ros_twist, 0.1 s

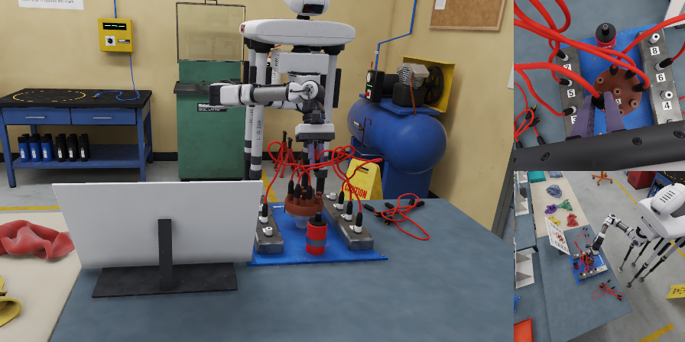R 724 -62 213, 44 2 -90, 4 -100 0, 16. Base. Camera 1870 -416 605, -93 14 -33, 14 99 4

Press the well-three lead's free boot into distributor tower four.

twist: {linear: {x: 0.096, y: 0.027, z: -0.093}, angular: {x: 0.11, y: -0.85, z: 0.38}}
gripper: {position: 0.000}
cmd_vel: {linear: {x: 0.000, y: 0.000}, angular: {z: 0.00}}
